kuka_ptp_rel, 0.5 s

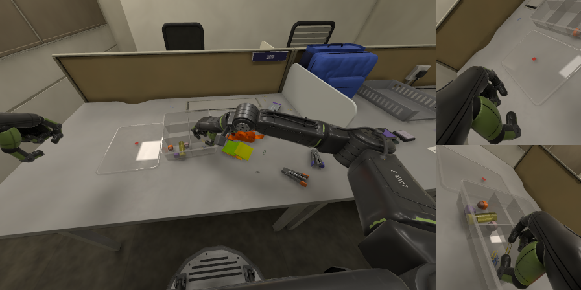R joints 78 35 -80 104 64 -45 21, 515 12 38, 16 21 -96, 57 77 27, 12, tips 17 28 107, 18 65 108, 6 44 64, -10 42 58, -22 42 52. L joints 101 91 -75 116 92 -78 16, 398 401 160, 0 0 -100, -98 18 0, 17, tips 17 -24 107, 17 -69 107, 7 -43 74, -10 -40 66, -22 -39 60. Torso joints 220. Base. Head -6 46. Camera 101 -7 440, 69 -7 -72, -10 -100 0

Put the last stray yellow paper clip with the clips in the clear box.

R: PTP_REL {A1 -0.17, A2 0.16, A3 -1.98, A4 -0.49, A5 -0.23, A6 2.14, A7 -0.36}
R: GRIP(0.0)
L: GRIP(17.4)
